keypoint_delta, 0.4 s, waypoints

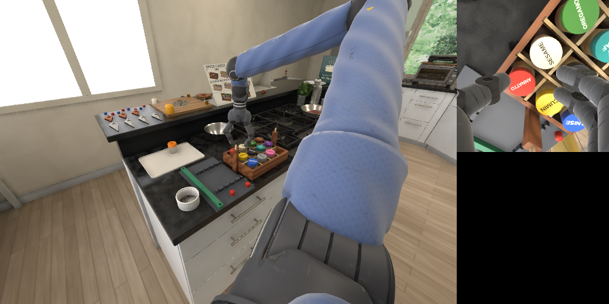R 54 433 813, 1 100 -1, 97 -1 -25, 57, tips 0 -40 176, 15 39 178, -15 39 178. Base. Head -59 31. Camera 543, 0 52 85, 100 0 0

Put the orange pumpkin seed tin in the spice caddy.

R350504529499499501499500502i500500500m500500500 B500500500
